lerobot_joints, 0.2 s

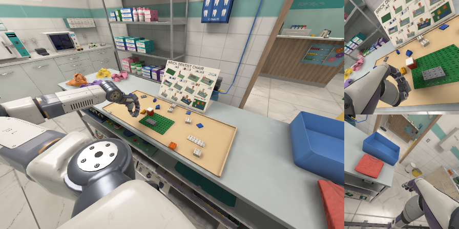R joints -50 79 98 115 94 -100 15, 351 -486 307, 0 0 -100, 100 0 0, 96, tips 15 -12 123, 21 106 124, 4 106 125, -13 107 122, -28 104 102. L joints 83 129 -91 117 73 -49 31, 271 636 82, 0 0 -100, -81 -59 0, 25, tips 15 -28 124, 23 -68 125, 6 -68 125, -10 -41 57, -22 -41 51. Torso joints 654. Base. Head 52 39. Camera 103 67 517, 48 61 -63, 78 -62 0
{"right_j1.pos": -49.8, "right_j2.pos": 79.4, "right_j3.pos": 98.1, "right_j4.pos": 115.2, "right_j5.pos": 94.4, "right_j6.pos": -100.4, "right_j7.pos": 14.9, "right_grip.pos": 100, "right_thumb_x.pos": 14.9, "right_thumb_y.pos": -12.0, "right_thumb_z.pos": 123.1, "right_index_x.pos": 21.1, "right_index_y.pos": 105.6, "right_index_z.pos": 124.2, "right_middle_x.pos": 3.9, "right_middle_y.pos": 106.3, "right_middle_z.pos": 125.3, "right_ring_x.pos": -12.6, "right_ring_y.pos": 106.7, "right_ring_z.pos": 121.6, "right_little_x.pos": -28.1, "right_little_y.pos": 104.4, "right_little_z.pos": 102.2, "left_j1.pos": 82.9, "left_j2.pos": 129.3, "left_j3.pos": -90.8, "left_j4.pos": 117.1, "left_j5.pos": 72.9, "left_j6.pos": -49.3, "left_j7.pos": 31.5, "left_grip.pos": 26, "left_thumb_x.pos": 14.5, "left_thumb_y.pos": -27.8, "left_thumb_z.pos": 124.3, "left_index_x.pos": 22.9, "left_index_y.pos": -68.3, "left_index_z.pos": 125.3, "left_middle_x.pos": 6.0, "left_middle_y.pos": -68.0, "left_middle_z.pos": 125.2, "left_ring_x.pos": -10.2, "left_ring_y.pos": -41.5, "left_ring_z.pos": 56.5, "left_little_x.pos": -21.7, "left_little_y.pos": -41.3, "left_little_z.pos": 51.4, "t1.pos": 654.4, "forward.pos": 0.0, "left.pos": 0.0, "turn_left.pos": 0.0, "pan.pos": 51.6, "tilt.pos": 39.1}

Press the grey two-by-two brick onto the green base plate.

{"right_j1.pos": -49.8, "right_j2.pos": 79.4, "right_j3.pos": 98.0, "right_j4.pos": 115.2, "right_j5.pos": 94.3, "right_j6.pos": -100.3, "right_j7.pos": 14.9, "right_grip.pos": 100, "right_thumb_x.pos": 14.9, "right_thumb_y.pos": -12.0, "right_thumb_z.pos": 123.1, "right_index_x.pos": 21.1, "right_index_y.pos": 105.6, "right_index_z.pos": 124.3, "right_middle_x.pos": 3.9, "right_middle_y.pos": 106.3, "right_middle_z.pos": 125.3, "right_ring_x.pos": -12.6, "right_ring_y.pos": 106.7, "right_ring_z.pos": 121.6, "right_little_x.pos": -28.1, "right_little_y.pos": 104.3, "right_little_z.pos": 102.2, "left_j1.pos": 82.0, "left_j2.pos": 127.2, "left_j3.pos": -88.1, "left_j4.pos": 121.5, "left_j5.pos": 74.2, "left_j6.pos": -50.4, "left_j7.pos": 30.3, "left_grip.pos": 11, "left_thumb_x.pos": 18.1, "left_thumb_y.pos": -61.7, "left_thumb_z.pos": 110.3, "left_index_x.pos": 21.1, "left_index_y.pos": -50.2, "left_index_z.pos": 119.4, "left_middle_x.pos": 5.4, "left_middle_y.pos": -50.8, "left_middle_z.pos": 118.1, "left_ring_x.pos": -10.1, "left_ring_y.pos": -43.4, "left_ring_z.pos": 55.6, "left_little_x.pos": -21.2, "left_little_y.pos": -40.8, "left_little_z.pos": 51.1, "t1.pos": 654.5, "forward.pos": 0.0, "left.pos": -0.1, "turn_left.pos": 0.0, "pan.pos": 51.6, "tilt.pos": 39.1}
